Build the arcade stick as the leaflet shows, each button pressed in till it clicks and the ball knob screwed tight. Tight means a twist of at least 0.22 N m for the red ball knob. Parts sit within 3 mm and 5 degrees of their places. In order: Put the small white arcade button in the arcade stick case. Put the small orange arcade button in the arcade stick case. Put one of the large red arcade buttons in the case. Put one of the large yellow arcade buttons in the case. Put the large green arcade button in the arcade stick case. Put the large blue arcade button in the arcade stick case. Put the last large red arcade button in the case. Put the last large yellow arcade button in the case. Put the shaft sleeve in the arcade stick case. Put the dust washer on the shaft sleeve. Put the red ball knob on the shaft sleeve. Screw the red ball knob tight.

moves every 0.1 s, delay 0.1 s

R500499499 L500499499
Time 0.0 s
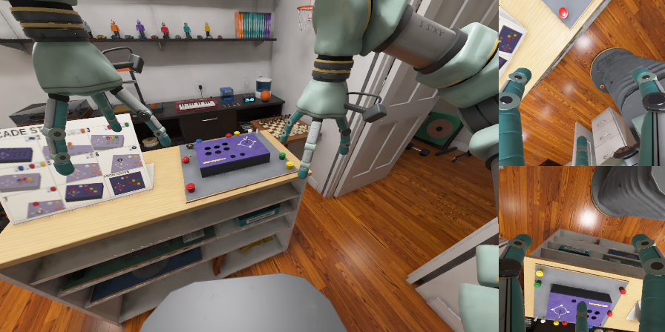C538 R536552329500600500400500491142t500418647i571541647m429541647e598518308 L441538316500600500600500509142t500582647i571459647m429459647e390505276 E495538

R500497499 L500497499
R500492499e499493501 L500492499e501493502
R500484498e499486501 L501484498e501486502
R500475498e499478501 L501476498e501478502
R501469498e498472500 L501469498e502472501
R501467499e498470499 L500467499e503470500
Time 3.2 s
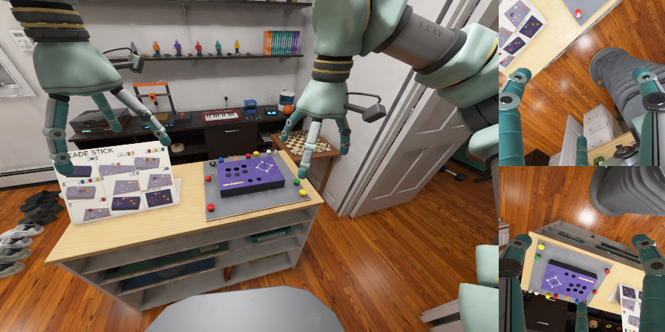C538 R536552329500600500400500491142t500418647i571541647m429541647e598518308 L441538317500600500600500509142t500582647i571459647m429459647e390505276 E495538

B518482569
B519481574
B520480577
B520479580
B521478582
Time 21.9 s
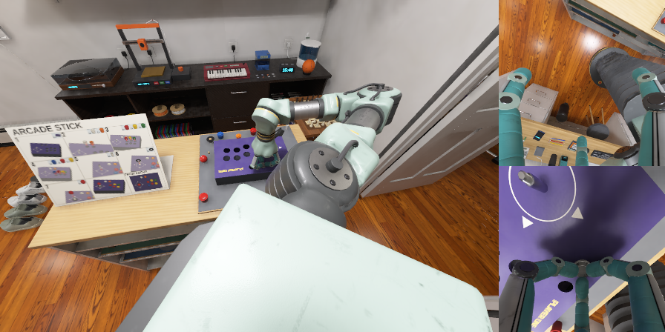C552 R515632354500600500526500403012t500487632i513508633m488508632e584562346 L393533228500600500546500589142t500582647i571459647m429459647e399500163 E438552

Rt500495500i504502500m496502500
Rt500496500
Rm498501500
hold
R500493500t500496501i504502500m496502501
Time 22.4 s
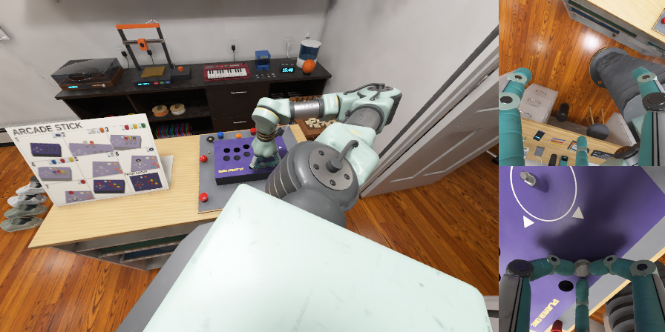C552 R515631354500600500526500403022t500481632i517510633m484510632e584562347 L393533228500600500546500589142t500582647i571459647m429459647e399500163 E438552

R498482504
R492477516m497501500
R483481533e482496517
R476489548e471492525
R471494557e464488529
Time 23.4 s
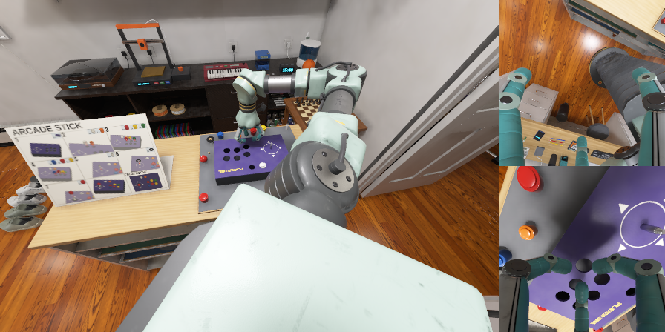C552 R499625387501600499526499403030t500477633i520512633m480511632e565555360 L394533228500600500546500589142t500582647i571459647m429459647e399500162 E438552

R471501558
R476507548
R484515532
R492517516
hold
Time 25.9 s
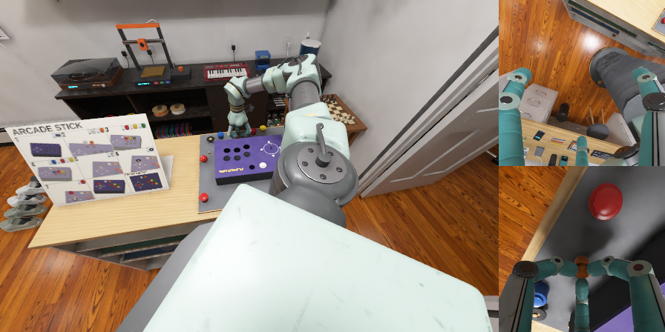C552 R488642409500600500526500404014t500485633i513508633m486508633e539553369 L394533228500600500546500589142t500582647i571459647m429459647e400500162 E438552

Rt500500499i499499499m501500499
Rt500502498i496498497m503498498
Rt500503497i495497495m505498496
Rm504498497
Rm505498497
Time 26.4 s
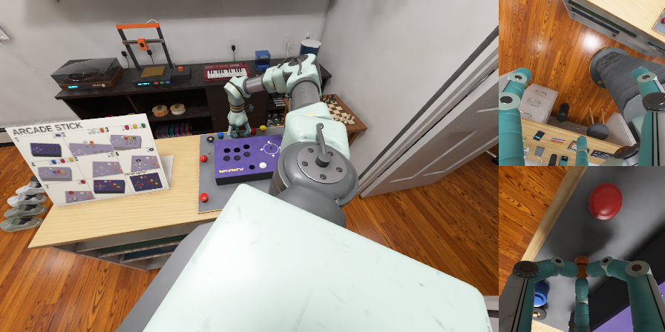C552 R488642409500600500526500404012t500486633i512507633m487507632e539553370 L394533228500600500546500589142t500582647i571459647m429459647e400500162 E438552

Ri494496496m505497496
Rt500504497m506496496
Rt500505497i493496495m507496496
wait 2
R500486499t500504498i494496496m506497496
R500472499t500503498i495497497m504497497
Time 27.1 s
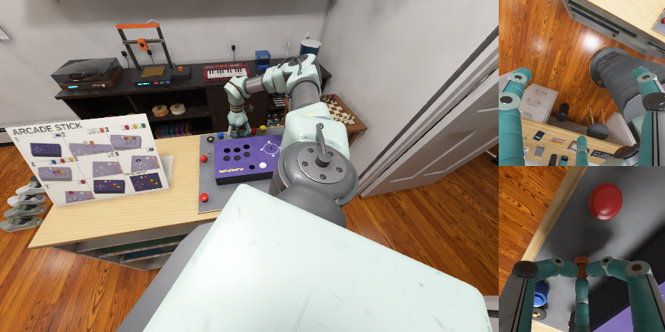C552 R488642409500600500526500404012t500486632i513507633m488507632e539553370 L394533228500600500546500589142t500582647i571459647m429459647e400500162 E438552

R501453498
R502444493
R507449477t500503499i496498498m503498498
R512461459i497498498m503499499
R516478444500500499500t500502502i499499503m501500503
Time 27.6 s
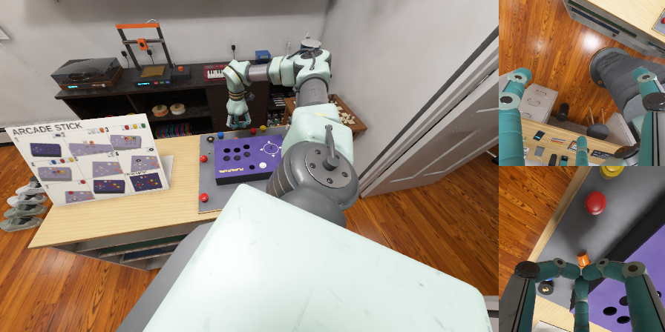C552 R489625407499600500526500404003t500489631i508504630m491504629e546549368 L394533228500600500546500589142t500582647i571459647m429459647e400500162 E438552

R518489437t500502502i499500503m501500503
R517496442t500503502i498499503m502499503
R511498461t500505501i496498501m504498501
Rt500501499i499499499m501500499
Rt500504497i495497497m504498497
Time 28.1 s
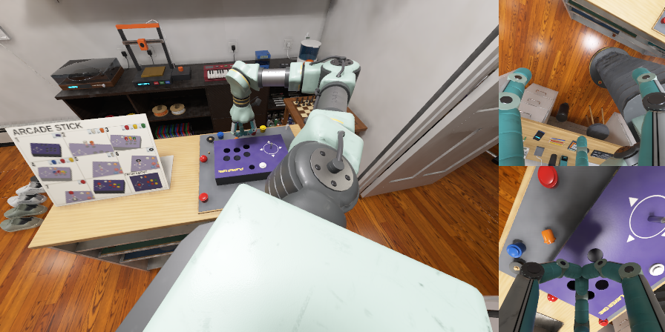C552 R495620386500600501526501404000t500492633i507504633m493504633e562553362 L394533228500600500546500589142t500582647i571459647m429459647e399500162 E438552

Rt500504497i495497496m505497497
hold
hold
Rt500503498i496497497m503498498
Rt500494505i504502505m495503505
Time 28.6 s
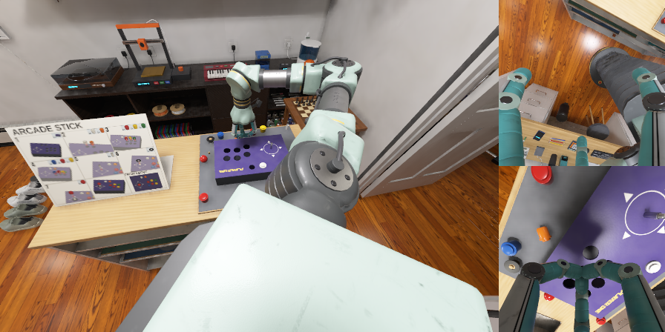C552 R495620384500600500526500404000t500492634i506504634m494504633e562553362 L394533228500600500546500589142t500582647i571459647m429459647e399500162 E438552

Rt500472515i526515516m474515516
Rt500442516i545526517m449530516
Rt500440508i556532507m451528510
Rt500461499m464521499
Rt500479495i523513494m479512494
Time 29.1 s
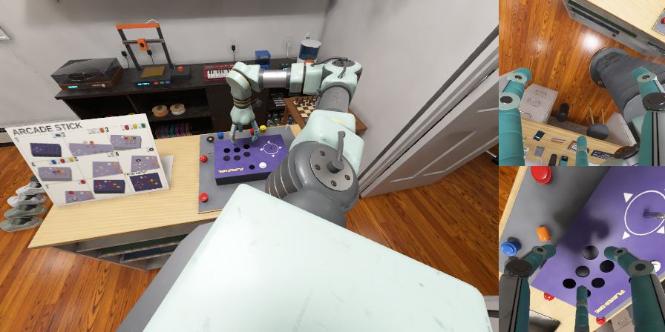C552 R495620384500600500526500404099t500440652i548528652m450529652e562553362 L394533228500600500546500589142t500582647i571459647m429459647e399500162 E438552

Rt500490497
Rt500496498
Rt500498499
Rm499501500
Rt500499500
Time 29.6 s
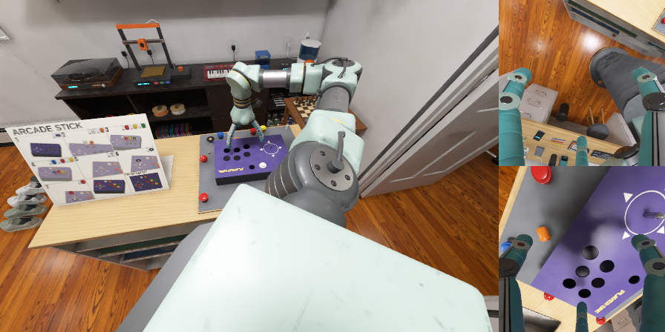C552 R495620384500600500526500404142t500419647i570541646m430541646e562553362 L394533228500600500546500589142t500582647i571459647m429459647e399500162 E438552

R500498499500498500500t500507500i495497500m506497500
R499499502500492501500t500513500i489494500m511493500
R498500505500485503500t500512500i489494500m510494500
R498501507500479503500t500509500i490494500m510494500
R498501507500477504500t500506500i490494500m510494500
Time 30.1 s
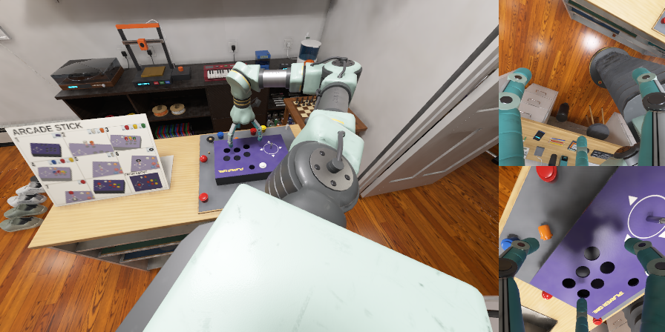C552 R495620384499600500534500406124t500430647i561535647m439535647e562553362 L394533228500600500546500589142t500582647i571459647m429459647e399500162 E438552

R498501508499477504500t500504500i490494500m510494500
R497501507499477504500t500505500i490494500m510494500
R497501508499477503500t500506500i490494500m510494500
R497500508500476503500t500508500i490494500m510494500
R497500508500476504500t500509500i490494500m510494500
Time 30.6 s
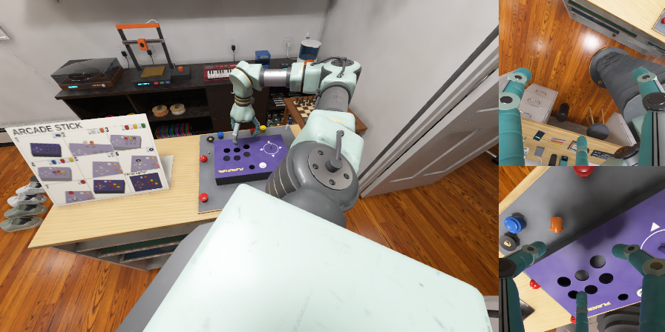C552 R493622388494600497563502422095t500439647i546526647m454527647e561553363 L394533228500600500546500589142t500582647i571459647m429459647e399500162 E438552

R497500508500477504500t500509500i490494500m510494500
R497501508499477504500t500509500i490494500m510494500
R497501508499477504500t500509500i489494500m511494500
R497501508499477504500t500511500i491495500m510495500
R497501508500477504500t500512500i495497500m505498500
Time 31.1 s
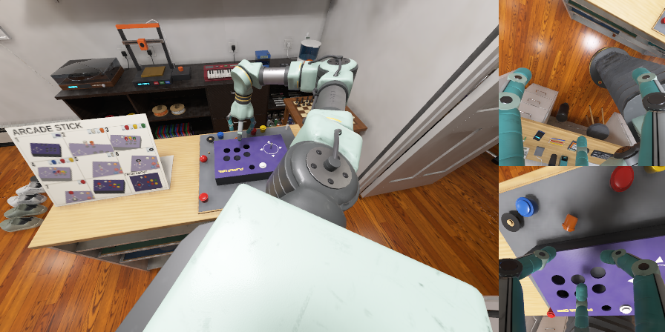C552 R492623392490599493585505448062t500453647i531518647m469518647e559552363 L394533228500600500546500589142t500582647i571459647m429459647e399500162 E438552

R497501508500477503500t500512500i497498500m503498500
R497500508500476503500t500503500m502499500
R497500508499476504500t500503499i493496498m507496498
R497500508499476504500t500505500i499500500m501499500
R497501508499477504500t500504499i498499499m502499499
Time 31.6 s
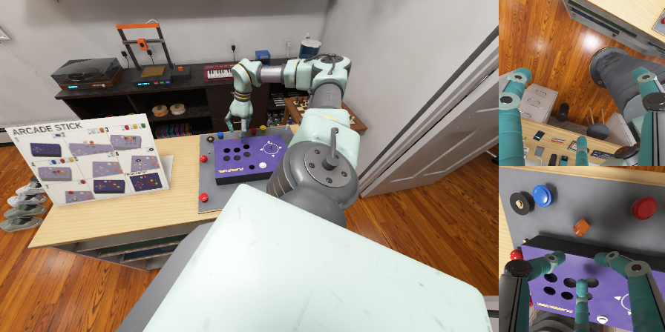C552 R490623396488599489598509480043t500466647i524514646m476514646e556551365 L394533228500600500546500589142t500582647i571459647m429459647e399500162 E438552

R497501507500477503500t500506498i495497498m505497498
R497501507500477503500t500501500i501500500m499500500
R497501507500477504500t500501501i503502501m497502501
R497501508499477504500e481495506 Le499500503
R497501508499477504500
